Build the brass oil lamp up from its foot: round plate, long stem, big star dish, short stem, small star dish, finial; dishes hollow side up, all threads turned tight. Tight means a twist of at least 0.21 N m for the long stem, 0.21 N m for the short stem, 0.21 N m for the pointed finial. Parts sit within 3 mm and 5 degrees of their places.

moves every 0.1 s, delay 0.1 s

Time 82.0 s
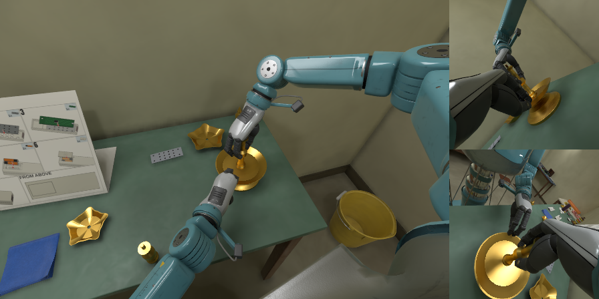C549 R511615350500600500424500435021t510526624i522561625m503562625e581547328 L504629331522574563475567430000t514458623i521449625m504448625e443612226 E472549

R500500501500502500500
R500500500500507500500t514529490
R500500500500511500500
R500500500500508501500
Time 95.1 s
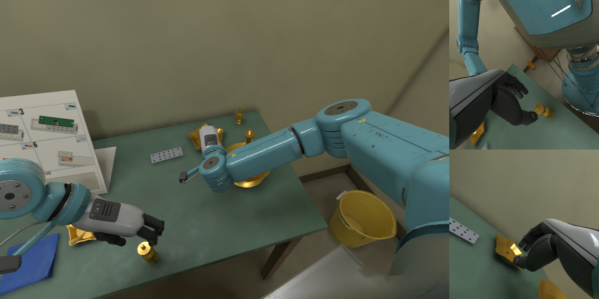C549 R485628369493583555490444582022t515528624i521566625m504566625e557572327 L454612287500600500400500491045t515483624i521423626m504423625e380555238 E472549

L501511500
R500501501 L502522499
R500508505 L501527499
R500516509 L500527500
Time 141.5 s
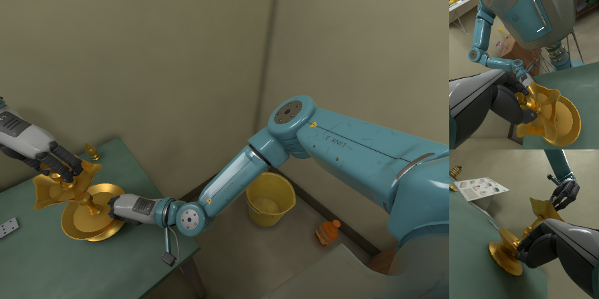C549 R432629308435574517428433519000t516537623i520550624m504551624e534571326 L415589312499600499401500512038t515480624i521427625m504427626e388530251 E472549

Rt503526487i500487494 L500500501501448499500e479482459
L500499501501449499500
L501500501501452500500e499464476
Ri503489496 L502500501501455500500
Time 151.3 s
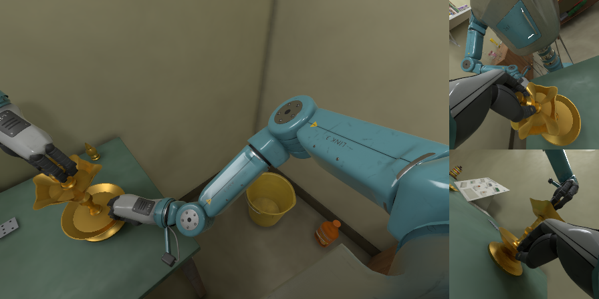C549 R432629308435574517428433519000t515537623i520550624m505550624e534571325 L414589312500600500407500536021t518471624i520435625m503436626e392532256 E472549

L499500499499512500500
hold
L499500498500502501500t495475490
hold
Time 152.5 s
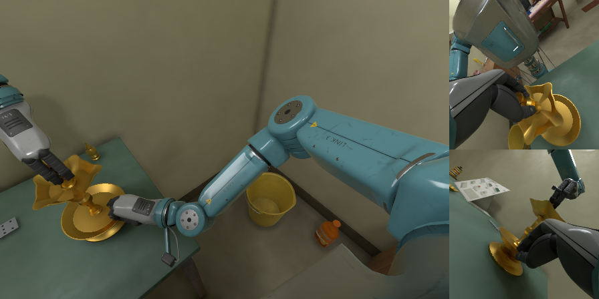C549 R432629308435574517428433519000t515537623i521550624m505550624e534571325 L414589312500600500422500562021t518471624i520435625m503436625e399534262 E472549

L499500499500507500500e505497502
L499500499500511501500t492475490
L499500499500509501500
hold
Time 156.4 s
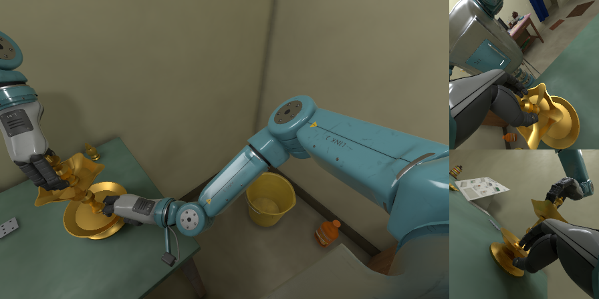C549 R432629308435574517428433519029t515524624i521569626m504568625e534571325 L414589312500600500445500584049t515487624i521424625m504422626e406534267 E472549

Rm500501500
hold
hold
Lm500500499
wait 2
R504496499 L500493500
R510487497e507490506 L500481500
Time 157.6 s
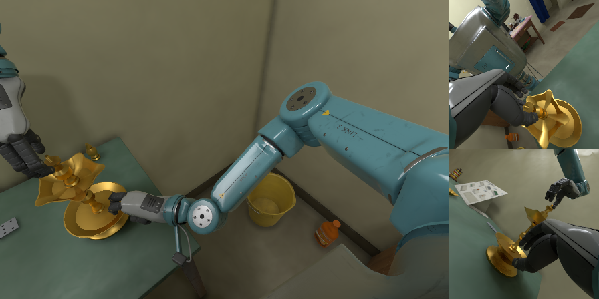C549 R441622306436575517428433519030t515524624i521569625m504569625e539566329 L414575312500600500445500584048t515485624i521422625m504422625e407526266 E472549

R536490511500504496500i500507500e536491506 L494473503502492499500t500488500i500511500m500511500e514477500
R536495522500507494500e540492504 L491483505503488498500t500497500i500501500m499500500
R536499532500509493500e537488502 L488492506504484498500t501488497i500507498m500503499
R535501536500510492500e537488500 L486498506504482497500t500498500i500503500m500504500e480505491
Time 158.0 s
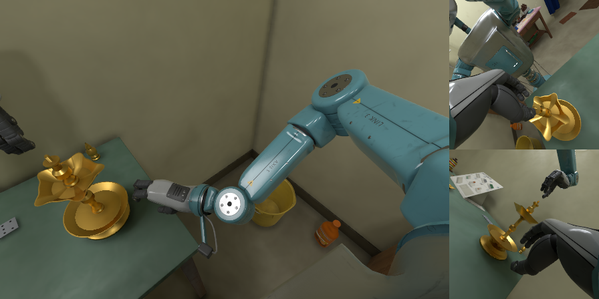C549 R456618313442579522425438525045t515516624i521577625m504577625e553561331 L411565314502600504434499575030t515475624i521431625m504430625e412516266 E472549

R535502536501510491500e537490497 L487501505505481497500t500498501m500504501e477507488
R536501536501510492500e533487497 L487502506505481497500t500500501m500500501e477506487
R536501536501510492500e530486496 L487501506505482498500t501486496i500508498m500504498e479505487
R536502536500510492500e532492492 L487501506504482498500t500501500i500500501m500501500e479506486
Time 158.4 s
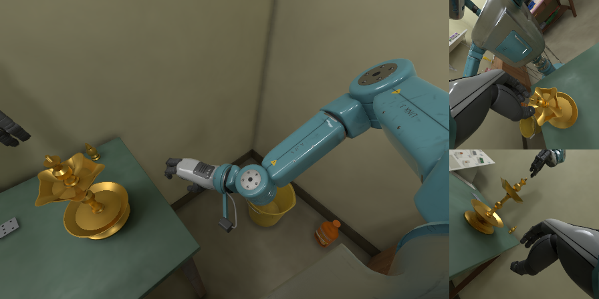C549 R472619329456584530423447536046t515516624i521577625m504577625e569556331 L405565317504599511416497554021t515470624i521435625m504433625e403518262 E472549

R535502536500511493500e530493491 L487501506504482498500i500498501e479506484
R536502536501511494500e525490492 L488501506505482497500i500496501e479506483
R536501537502510494500e522488492 L488502505505482497500e477507481
R536501537502510494500 L488503505505482497500e478510479
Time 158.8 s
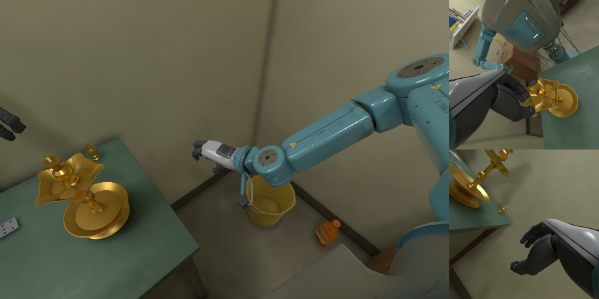C549 R488620345470588537424454547046t515516624i521577625m504577625e582552327 L400566319503598519404498529022t515471624i521435625m504435626e395521255 E472549

R536502537502510494500e522497489 L488504504505482497500e479512480
R536503536502510495500 L488507503504482496500e480512479
R536502536502510495500 L489508502504482496500
R533501534502510496500 L490509501504483496500
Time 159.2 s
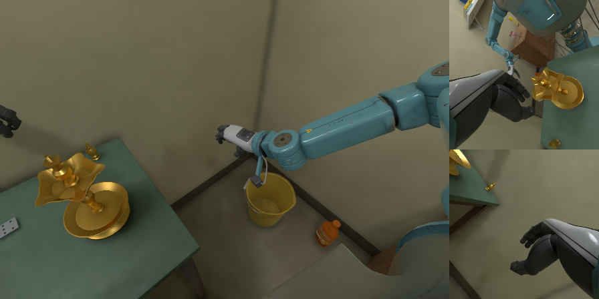C549 R504621360483589543429459557046t515516624i521577625m504577625e591549323 L395568321502597525400501502022t515472624i521435625m504434626e386525247 E472549

R530500531502509496500 L490510500505483495500
R524501524501507497500 L490513499505482495500
R517501517501505498500e502496499 L490514498504482495500
R509501509 L491515497504483494500
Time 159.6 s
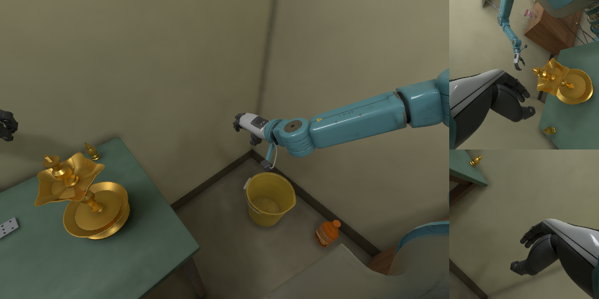C549 R516621372492589546434461564046t515516624i521577625m504577625e596548320 L390573322500595532403508476022t515472624i521435625m504434626e379529236 E472549

L492517496504483493500
L492519496504483493500
L493520495504483494500e492508474
L493522494504483493500
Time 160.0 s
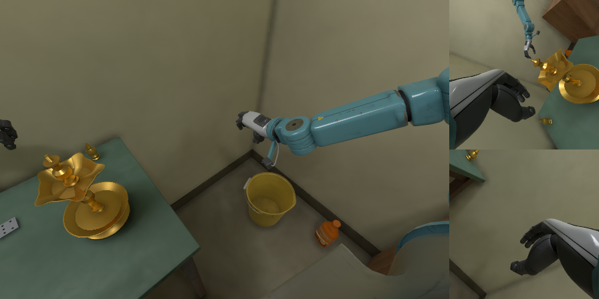C549 R518621374493588546434461565046t515516624i521577625m504577625e596547320 L387580320501593538414519454022t515472624i521435625m504434626e374534225 E472549

L493523493504483493500
L494526491504484492500
L494526491504484492500
L495528490504483492500
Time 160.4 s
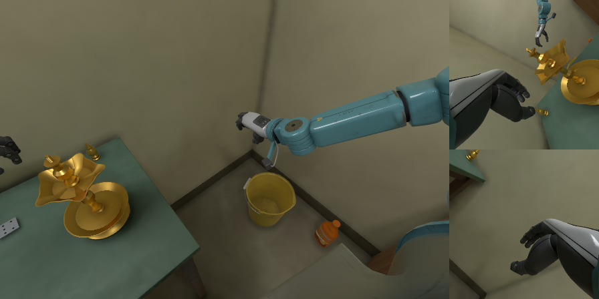C549 R518622374493588546434461565046t515516624i521577625m504577625e595547320 L384591317501590543430531435022t515472624i521435625m504434626e371539215 E472549

L495529489505484492500
L495530489505484491500e500525478
L495530489504484491500e502529479
L496531489504484491500e504529481
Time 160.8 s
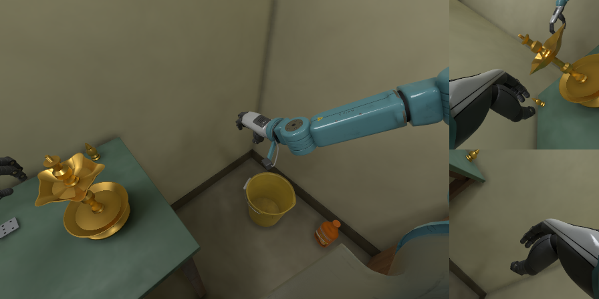C549 R518621374493588546434461564046t515516624i521577625m504577625e596547320 L382603313501587549453543423022t515472624i521435625m504434626e370547206 E472549

L496530489505484492500e507531480
L497530489504484492500e510535480
L496531488504484491500e513538480
L496531489504484491500
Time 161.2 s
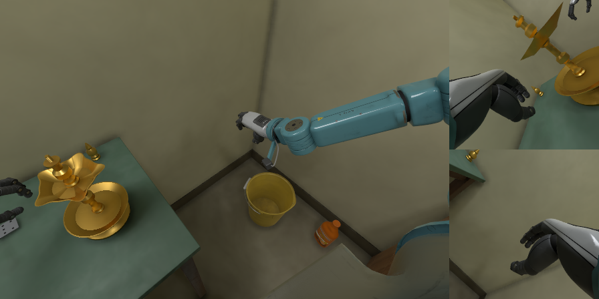C549 R518621374493588546434461565046t515516624i521577625m504577625e595547320 L380615309499584554478553418022t515472624i521435625m504434626e373561197 E472549

L496530489504484492500
L497525490504487493500
L497520492503490495500
L498511496501494497500
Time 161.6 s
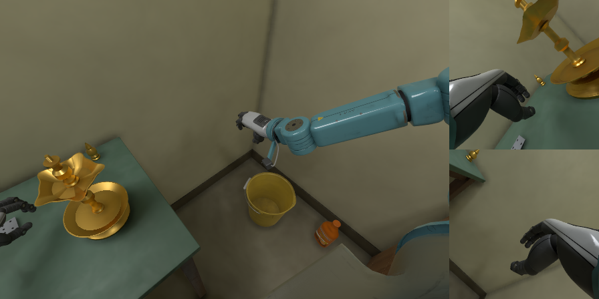C549 R518621374493588546434461565046t515516624i521577625m504577625e596547320 L379627304497581559501559419022t515472624i521435625m504434626e380576190 E472549

hold
hold
hold
B500500503
B501500513
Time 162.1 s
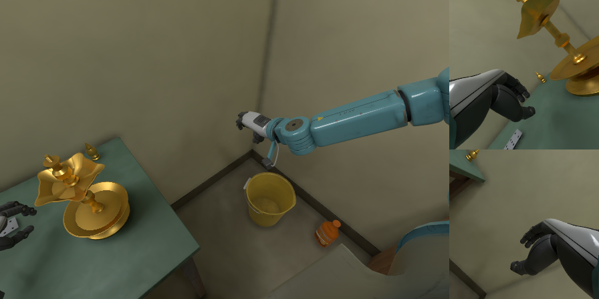C549 R518621374493588546434461565046t515516624i521577625m504577625e596547320 L378628304497581559505559419022t515472624i521435625m504434626e383579189 E472549

B502499526
B504499538
B505500548
B505500558
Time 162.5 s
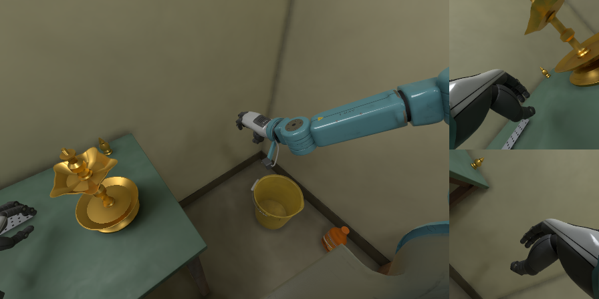C549 R518621374493588546434461565046t515516624i521577625m504577625e595547320 L378628304497581559505559419022t515472624i521435625m504434626e382579189 E472549

B505500565
B506499570
B507499573
L500501500 B507500574
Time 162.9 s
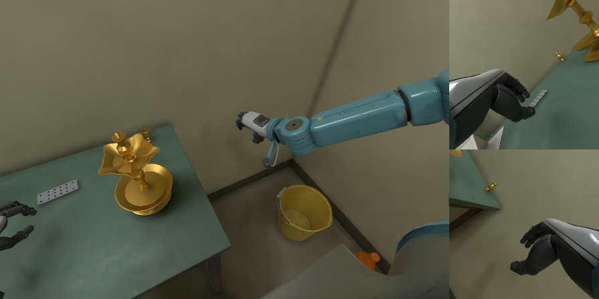C549 R518621374493588546434461565046t515516624i521577625m504577625e596547320 L378628304497581559505559419022t515472624i521435625m504434626e383579189 E472549

B506500572
B505500567
B505499561
B505499553
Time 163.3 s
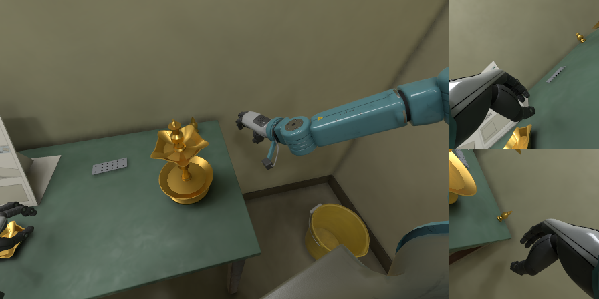C549 R518621374493588546434461565046t515516624i521577625m504577625e596547320 L378629304497581559505559419022t515472624i521435625m504434626e383580189 E472549

B504500544
B503500533
B502500520
B501500508
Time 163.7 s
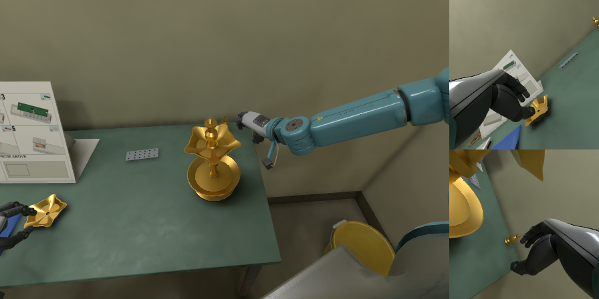C549 R518621374493588546434461565046t515516624i521577625m504577625e596547320 L378629304497581559505559419022t515472624i521435625m504434626e383580189 E472549

hold
hold
hold
hold
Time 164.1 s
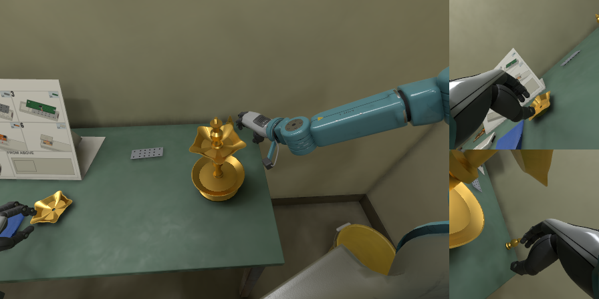C549 R518621374493588546434461565046t515516624i521577625m504577625e596547320 L378628304497581559505559419022t515472624i521435625m504434626e383580189 E472549

R502500512499500500500
R503499525497500499500
R498497535492500498500
R491495539487500498500
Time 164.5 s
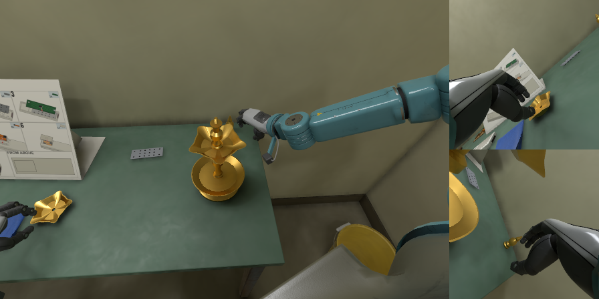C549 R518621379494589544434463565046t515516624i521577625m504577625e594546321 L378628304497581559505559419022t515472624i521435625m504434626e383580189 E472549

R483493536484500498500e463479521
R479493528483499498500e454472521
R482494519486500498500e453470517
R488493513492501499500e463475510
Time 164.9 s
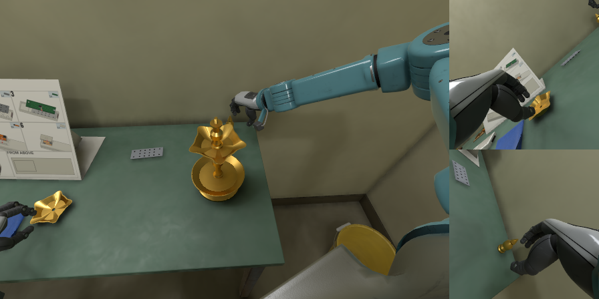C549 R512620392496597524432480571046t515516624i521577625m504577625e580537329 L378628304497581559505559419022t515472624i521435625m504434626e383579189 E472549

R493497509494501498500e472483505
R494498508494500499500e479493504
R493498509494501499500e482498503
R492497508494501499500e485502503
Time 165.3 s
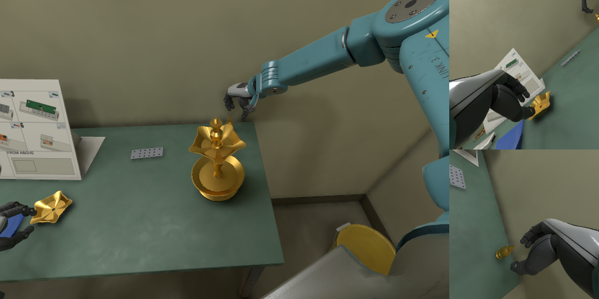C549 R508618397498599513432489573046t515516624i521577625m504577625e566530332 L378628304497581559505559419022t515472624i521435625m504434626e383579189 E472549

R488497507493500499500e490512503
R485497506492499499500e495521502
R489498504493499499500
R496499501496500500500
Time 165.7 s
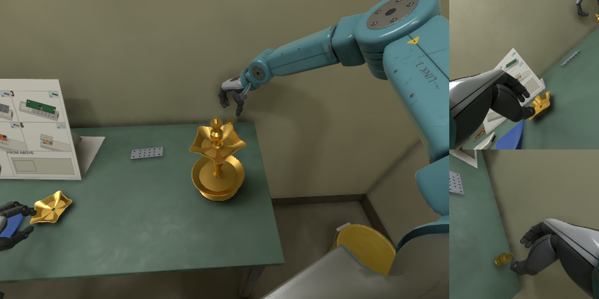C549 R503616400500600503432497574046t515516624i521577625m504577625e562534333 L378628304497581559505559419022t515472624i521435625m504434626e383579189 E472549

hold
R500500500
hold
hold
R500510500e501510500
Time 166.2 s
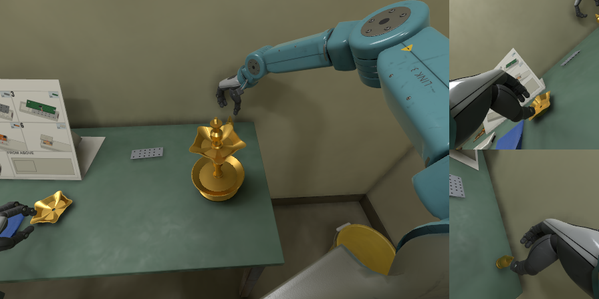C549 R502616400500600500432500574046t515516624i521577625m504577625e561537334 L378629304497581559505559419022t515472624i521435625m504434626e383580189 E472549

R499519500e500519500 L500501501
R500525500 L499508504500501500500
R500524500 L498515506
R500524499 L498517507500501500500
